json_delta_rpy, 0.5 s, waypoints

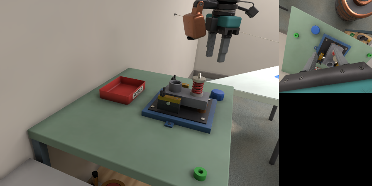R 679 -37 1029, 0 0 -100, -80 59 0, 55. Camera 467 611 1190, 56 -71 -43, -77 -63 4

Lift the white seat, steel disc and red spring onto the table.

{"arm": {"position": {"x": 8.1, "y": 77.3, "z": -28.5}, "rotation": {"roll": 0.2, "pitch": 0.0, "yaw": -37.8}}}
